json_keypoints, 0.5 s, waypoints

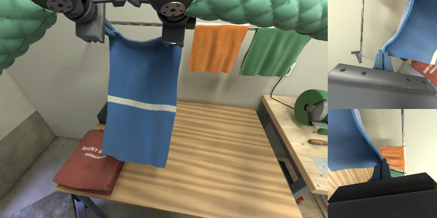R 607 -34 1409, 81 -12 -57, 57 -8 82, 2. L 636 163 1409, 82 -11 -57, -56 8 -82, 3. Base. Head 0 41. Camera 149 2 1532, 75 0 -66, 0 -100 0
{"right": {"points": [509.9, -19.3, 1477.4, 600.7, -32.9, 1399.3, 613.5, -34.7, 1417.7]}, "left": {"points": [538.6, 176.7, 1477.1, 630.1, 163.9, 1399.7, 642.9, 162.1, 1418.5]}, "base": [0.0, 0.0, 0.000], "head": [0.002, 0.716]}

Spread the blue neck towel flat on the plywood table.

{"right": {"points": [508.3, -20.2, 1478.4, 599.7, -33.8, 1401.3, 611.1, -35.5, 1417.7]}, "left": {"points": [536.9, 174.9, 1477.7, 629.2, 162.0, 1401.4, 640.4, 160.4, 1417.8]}, "head": [0.005, 0.717]}
